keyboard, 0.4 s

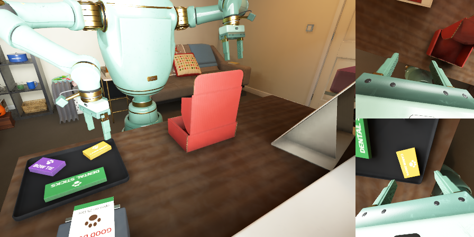R -276 329 558, -1 100 1, -79 -2 61, 92. L 242 117 827, 15 96 -22, -81 0 -59, 76. Base. Camera 404, 0 45 89, 100 0 0

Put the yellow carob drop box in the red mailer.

R> a3 f10 s6 x16
